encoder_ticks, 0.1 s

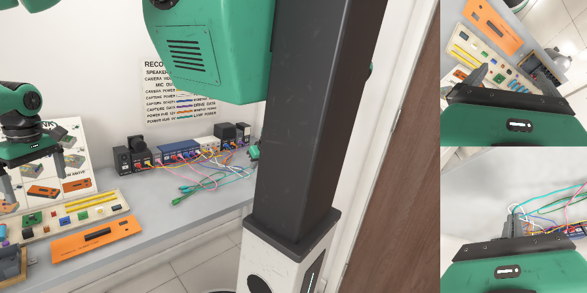R joints -18 65 -54 120 -18 -58 104, 252 -373 78, 47 -16 -87, 32 95 0, 2. L joints 19 68 -52 125 54 -78 76, 368 341 212, 0 0 -100, -41 91 0, 110. Torso joints 841. Base. Camera -291 397 548, 64 -66 -39, -70 -71 5
1842,2790,1430,3415,1844,1391,3230,2,2259,2824,1451,3471,2657,1161,2918,110,841,0,0,2048

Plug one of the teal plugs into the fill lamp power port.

1819,2829,1440,3419,1835,1417,3262,0,2259,2824,1451,3471,2657,1161,2918,110,841,0,0,2048
